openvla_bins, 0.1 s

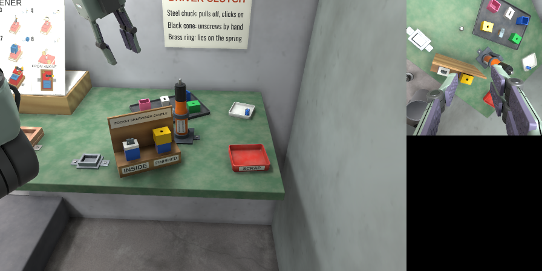R -182 -189 683, 17 66 74, 68 -62 39, 47. Base. Camera 1290, 1 -82 -58

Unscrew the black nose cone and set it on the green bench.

135 129 134 122 117 121 99 128 128 128
